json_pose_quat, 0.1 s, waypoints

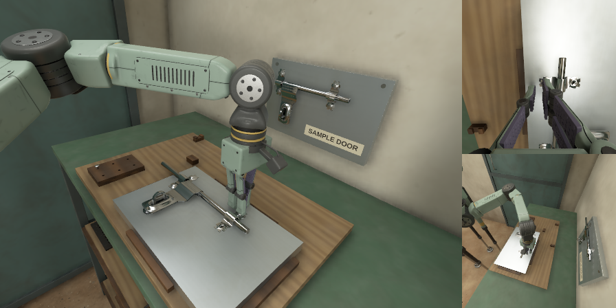R 707 -4 65, 0 0 -100, -100 -8 0, 12. Camera 423 -295 406, 56 66 -49, 78 -62 6
{"arm": {"position": [0.707, -0.004, 0.065], "rotation": [0.003, 0.734, -0.679, -0.001], "gripper": 0.012}}

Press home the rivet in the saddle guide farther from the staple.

{"arm": {"position": [0.700, 0.007, 0.088], "rotation": [0.000, 0.730, -0.684, -0.002], "gripper": 0.013}}
